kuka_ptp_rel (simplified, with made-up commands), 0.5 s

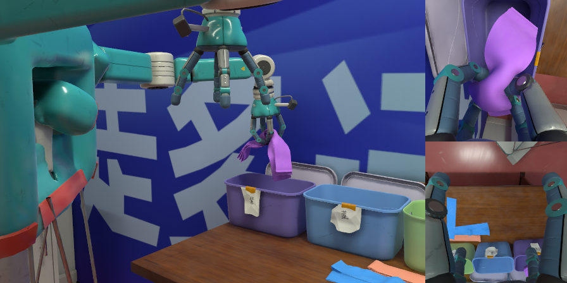R joints 102 15 -60 87 100 -103 5, 347 68 409, 0 0 -100, 0 100 0, 126, tips 0 -73 123, 72 0 123, 0 72 123, -72 0 123. L joints 56 73 -46 63 -101 85 -85, 527 587 259, 13 8 -99, 9 -99 -7, 7, tips 0 1 118, 18 0 118, 0 -19 120, -13 0 119. Torso joints 493. Camera 292 -614 443, 6 99 -15, 100 -6 0

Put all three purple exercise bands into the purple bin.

L: PTP_REL {A1 -5.34, A2 -6.83, A3 -2.14, A4 -7.94, A5 -1.78, A6 -10.22, A7 -3.17}
L: GRIP(0.0)
